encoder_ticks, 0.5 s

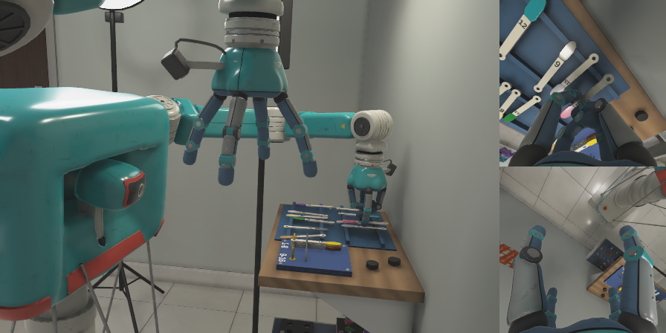R joints 117 56 -74 100 121 -99 -17, 405 -141 257, 0 0 -100, 0 100 0, 126, tips 0 -73 123, 72 0 123, 0 72 123, -72 0 123. L joints 70 64 -54 85 -94 96 45, 534 359 42, 1 0 -100, 98 17 1, 0, tips 0 -12 105, 11 0 124, 0 16 78, -11 0 124. Torso joints 340. Base. Camera 546 -604 355, -28 94 -21, 96 29 3
3378,2685,1203,3188,3424,924,1849,126,0,-73,123,72,0,123,0,72,123,-72,0,123,2843,2771,1430,3012,975,3135,2556,0,0,-12,105,11,0,124,0,16,78,-11,0,124,340,0,0,2048

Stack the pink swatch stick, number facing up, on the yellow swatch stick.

3379,2685,1203,3188,3424,924,1850,126,0,-73,123,72,0,123,0,72,123,-72,0,123,2867,2785,1440,3081,1006,3168,2243,0,0,-14,103,9,0,123,0,17,79,-9,0,122,340,0,0,2048
